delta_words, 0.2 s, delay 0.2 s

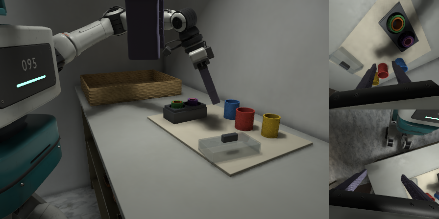R -15 10 263, 0 100 0, 2 0 100, 128. L 159 204 742, 39 92 -2, 6 0 100, 58. Base. Camera 1094, 0 31 95, 100 1 0

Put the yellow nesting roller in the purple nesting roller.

R right 0 tipaway 0 L right 87 near 46 tipright 3 B500500500
